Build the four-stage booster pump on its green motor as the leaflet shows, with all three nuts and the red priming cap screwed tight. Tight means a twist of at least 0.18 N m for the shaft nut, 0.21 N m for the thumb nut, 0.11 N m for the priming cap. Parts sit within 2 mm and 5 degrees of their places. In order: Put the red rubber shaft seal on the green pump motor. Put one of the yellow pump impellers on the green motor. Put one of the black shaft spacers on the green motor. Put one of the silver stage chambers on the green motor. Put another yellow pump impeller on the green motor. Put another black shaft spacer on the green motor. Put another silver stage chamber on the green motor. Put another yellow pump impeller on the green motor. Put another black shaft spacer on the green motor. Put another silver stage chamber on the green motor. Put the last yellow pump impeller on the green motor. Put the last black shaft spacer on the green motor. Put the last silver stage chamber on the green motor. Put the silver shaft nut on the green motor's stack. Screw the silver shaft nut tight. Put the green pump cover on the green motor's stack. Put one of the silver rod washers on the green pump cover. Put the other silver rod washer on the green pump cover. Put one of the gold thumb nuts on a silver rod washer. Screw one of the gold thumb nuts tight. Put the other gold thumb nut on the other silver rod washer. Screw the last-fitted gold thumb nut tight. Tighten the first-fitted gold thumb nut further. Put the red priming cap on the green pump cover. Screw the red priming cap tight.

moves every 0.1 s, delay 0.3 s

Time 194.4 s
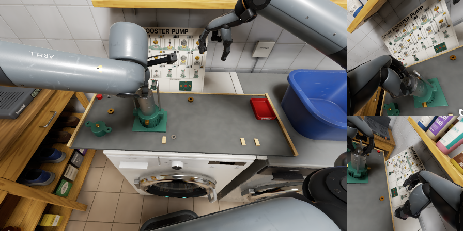C551 R534572374501600500427500568067t516505624i527588625m506589625r487541567e609551294 L474588347500600500529500404031t517477624i526430625m506429624r487460567e401522280 E488552

Lt500494500i500505500m500504500
Lt500495500i500505500m500506500
Lt500500499i500505500m500506500
Li500505500m500502500
L500500500500503500500t501493498i500502499m500503498
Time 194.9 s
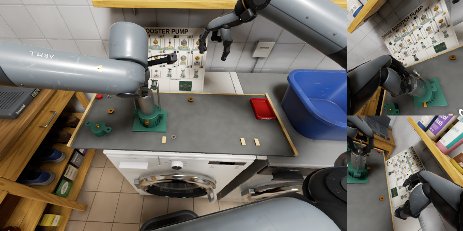C551 R534572374501600500427500568067t516505624i527588625m506589625r487541567e609551294 L474589347500600500529500404022t517472624i525433625m506433625r487460567e401522280 E488552

L500500499500510500500t501484496i500504498m500505497r500500497
L500500499500522499500t502478494i500507497m500508496e486502488
L500500499500539499500t501485497i500505499m500506498r500500497
L499500499500548499500t501485496i500506499r500500497
L499500500500548499500t501484495i499507498m500508497r500500497
